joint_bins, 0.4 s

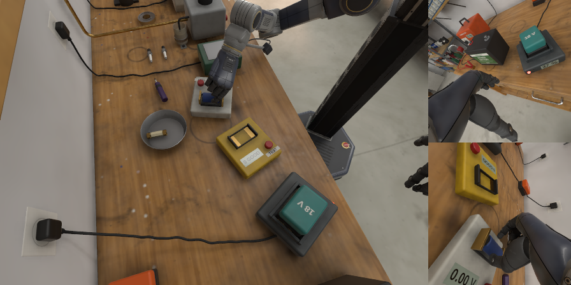R joints 85 55 -58 100 55 -78 -39, 471 -482 75, 19 -40 -90, 91 42 0, 21, tips 14 22 124, 15 72 125, 7 44 66, -10 42 58, -22 41 53. L joints 23 87 -65 102 55 -104 66, 496 56 173, 0 0 -100, -100 0 0, 96, tips 15 12 123, 21 -106 124, 4 -106 125, -13 -107 122, -28 -104 102. Torso joints 536. Camera 873 -252 627, -39 -23 -89, -49 87 -1

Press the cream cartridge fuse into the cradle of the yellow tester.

97 160 140 70 152 143 91 58 128 128 128 128 128 128 128 128 132 128 127 132 128 127 132 128 128 128 128 128 128 128 255 128 128 128 128 128 128 128 128 128 128 128 128 128 128 128 128
